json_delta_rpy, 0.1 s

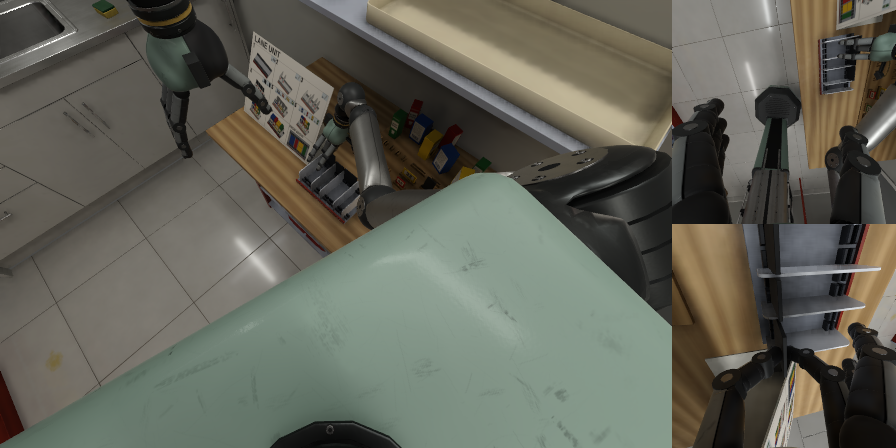R 629 -320 103, 13 25 -96, -29 93 20, 0, tips 0 -10 143, 23 78 145, 0 6 146, -23 78 146. L 484 -39 503, 0 0 -100, 0 -100 0, 126, tips 0 76 145, 23 -74 147, 0 -74 147, -23 -74 147. Base. Head -31 66. Camera 107 -32 820, 35 -21 -91, -52 -86 0

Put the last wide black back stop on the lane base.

{"right": {"position": {"x": 0.0, "y": 0.3, "z": -1.2}}}
